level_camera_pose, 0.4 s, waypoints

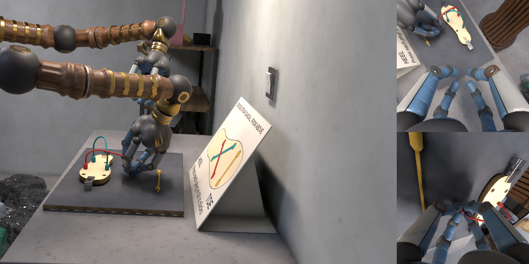R -170 418 1251, -44 88 18, -77 -47 44, 12, tips 0 -15 179, 15 0 179, 0 16 179, -15 0 180. L -179 256 1526, -22 88 -42, -91 -33 -23, 30, tips 0 25 179, 24 0 179, 0 -25 179, -24 1 179. Camera 468, 2 23 97, 100 -7 0
R457604563456588518423453544012t500500500i500500500m500500500r500500500 L455564632478588458409467477030t500500500i500500500m500500500r500500500

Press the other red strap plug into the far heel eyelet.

R457605563456588518423453544000t500506499i491500497m500492498r509499497 L455564632478588458408467477030
